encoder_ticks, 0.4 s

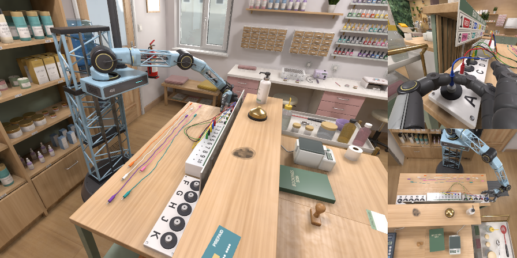R joints -59 89 4 40 -77 101 -138, 679 569 58, 67 -73 -13, -74 -67 0, 3, tips 0 -15 158, 30 95 176, 0 12 161, -30 95 176. Torso joints 591. Camera 1168 -726 682, -46 72 -52, 83 56 4
1375,3056,2099,2508,1173,3196,477,3,0,-15,158,30,95,176,0,12,161,-30,95,176,591

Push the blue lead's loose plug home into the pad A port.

1373,3061,2101,2501,1175,3195,474,0,0,0,148,30,95,176,0,-12,145,-30,95,176,591
